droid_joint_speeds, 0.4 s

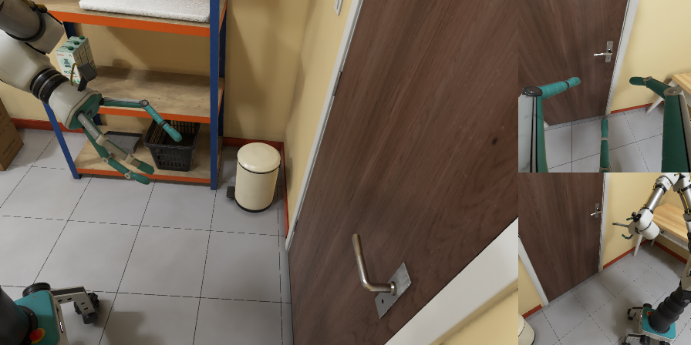R joints 147 20 -129 123 -98 98 69, 508 -232 1142, 56 -68 -48, -83 -43 -36, 111, tips 0 -61 200, 54 31 200, -54 31 200. Torso joints 324. Base. Camera 392 -700 1570, 44 57 -69, 84 -53 10

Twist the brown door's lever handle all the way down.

[-0.14, 0.71, 0.03, -0.22, -0.38, -0.15, -0.19, 0.57, 0.000, 0.040, 0.000, -0.034, -0.019, 0.000, 0.034, -0.019, 0.000, -0.001, 0.000, 0.000, 0.000]
